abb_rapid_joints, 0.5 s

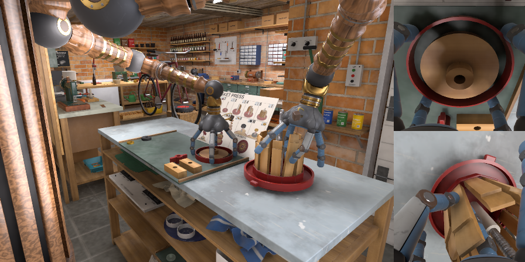R joints 44 102 -124 93 -61 62 155, 650 -289 115, -23 13 -96, 53 85 -1, 8, tips 0 -13 179, 120 0 176, 0 15 178, -115 0 177. L joints 33 78 -108 98 -105 75 21, 651 91 29, 0 0 -100, 67 -74 0, 167, tips 0 95 179, 93 0 179, 0 -92 180, -94 0 180. Torso joints 465. Base. Camera -117 -721 439, 61 74 -27, 77 -64 -2
T_ROB_R: MoveAbsJ [44.1,102.1,-123.9,93.0,-61.3,62.3,154.9], vmax, fine, tool0;
T_ROB_R: g_MoveTo 8.3;
T_ROB_R: Set_thumb [0.0,-13.1,178.8];
T_ROB_R: Set_index [120.5,-0.1,175.7];
T_ROB_R: Set_middle [0.4,14.8,178.2];
T_ROB_R: Set_ring [-115.3,-0.1,177.2];
T_ROB_L: MoveAbsJ [33.1,77.7,-107.7,97.8,-105.2,74.5,20.7], vmax, fine, tool0;
T_ROB_L: g_MoveTo 167.1;
T_ROB_L: Set_thumb [0.0,94.8,179.3];
T_ROB_L: Set_index [92.7,-0.2,179.2];
T_ROB_L: Set_middle [-0.2,-91.9,179.8];
T_ROB_L: Set_ring [-93.6,-0.1,179.5];
Set_torso [464.7];
Set_base [0.0,0.0,0.0];

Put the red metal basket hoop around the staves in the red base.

T_ROB_R: MoveAbsJ [44.3,101.3,-121.9,89.3,-56.5,67.7,150.7], vmax, fine, tool0;
T_ROB_R: g_MoveTo 15.1;
T_ROB_R: Set_thumb [0.0,-16.1,178.8];
T_ROB_R: Set_index [120.3,-0.1,175.8];
T_ROB_R: Set_middle [0.4,17.8,178.2];
T_ROB_R: Set_ring [-116.0,-0.1,177.3];
T_ROB_L: MoveAbsJ [33.2,77.7,-107.7,98.0,-105.3,74.5,20.9], vmax, fine, tool0;
T_ROB_L: g_MoveTo 152.7;
T_ROB_L: Set_thumb [0.0,84.2,180.9];
T_ROB_L: Set_index [76.9,-1.0,180.4];
T_ROB_L: Set_middle [-0.1,-75.8,181.5];
T_ROB_L: Set_ring [-76.7,0.2,181.3];
